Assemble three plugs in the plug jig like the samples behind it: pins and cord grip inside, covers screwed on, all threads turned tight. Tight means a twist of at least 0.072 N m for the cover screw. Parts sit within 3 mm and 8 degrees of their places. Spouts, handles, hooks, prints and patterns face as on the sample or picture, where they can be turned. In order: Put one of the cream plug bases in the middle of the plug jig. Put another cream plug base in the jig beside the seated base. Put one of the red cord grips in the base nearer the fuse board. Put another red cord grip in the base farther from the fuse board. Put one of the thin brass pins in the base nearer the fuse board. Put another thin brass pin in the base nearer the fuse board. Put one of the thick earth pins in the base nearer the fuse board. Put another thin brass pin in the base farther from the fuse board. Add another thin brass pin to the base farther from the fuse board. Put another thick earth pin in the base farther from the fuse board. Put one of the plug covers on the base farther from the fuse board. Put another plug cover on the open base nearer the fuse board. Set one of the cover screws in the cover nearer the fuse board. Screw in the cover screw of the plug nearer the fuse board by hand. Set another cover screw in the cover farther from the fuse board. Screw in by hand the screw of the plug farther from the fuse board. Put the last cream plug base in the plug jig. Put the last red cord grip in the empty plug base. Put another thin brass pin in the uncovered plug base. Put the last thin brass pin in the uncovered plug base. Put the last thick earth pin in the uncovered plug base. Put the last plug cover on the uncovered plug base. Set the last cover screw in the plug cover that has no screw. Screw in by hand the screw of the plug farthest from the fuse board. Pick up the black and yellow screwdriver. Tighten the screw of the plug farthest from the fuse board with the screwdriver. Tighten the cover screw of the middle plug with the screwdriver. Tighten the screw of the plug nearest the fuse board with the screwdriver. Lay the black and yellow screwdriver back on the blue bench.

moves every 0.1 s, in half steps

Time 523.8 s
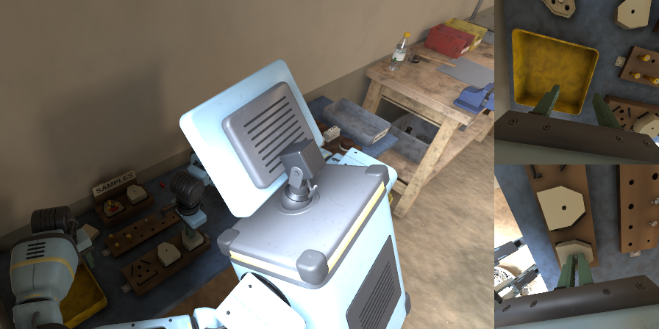C543 R471727411500600500439500579008e519669472 L402720373500600500574500568062e429664300

R499502498500608500500
R499502498500608500500
R499502498500610500500e500496500
R499502498500610500500
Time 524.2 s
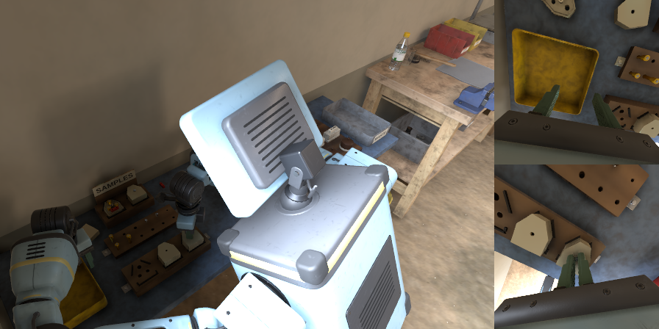C543 R471728411500600500516500599008e519668471 L402720373500600500574500568062e429664300

R499500498500608500500
R497500500500608500500e500498500
R497500500500608500500
R497500500500610500500e501496502
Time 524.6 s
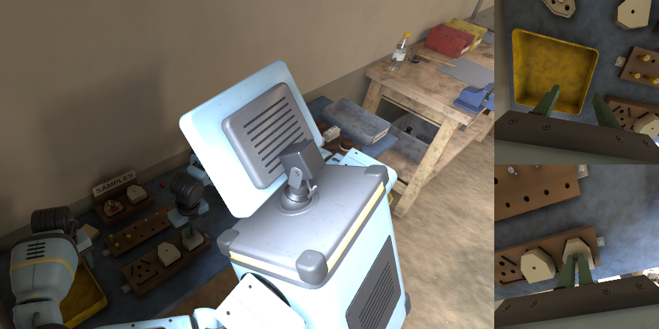C543 R471728411501600501583499556008e519668471 L402720373500600500574500568062e429664300

R500500500498610501500
R500502500500608500500e501494502
R499500498500600500500
R499500498500564500500
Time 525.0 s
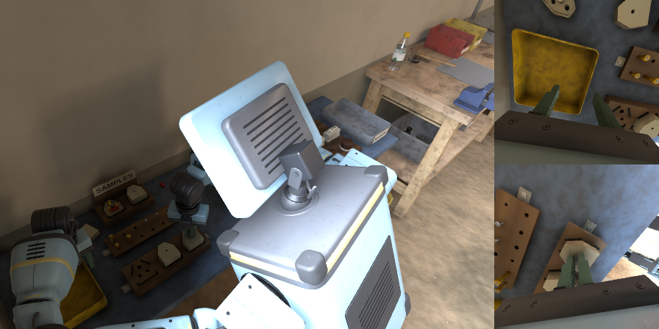C543 R471728411500600500598500481008e519667471 L402720373500600500574500568062e429665300

R498500501500524500500
hold
hold
R500500500500500500510
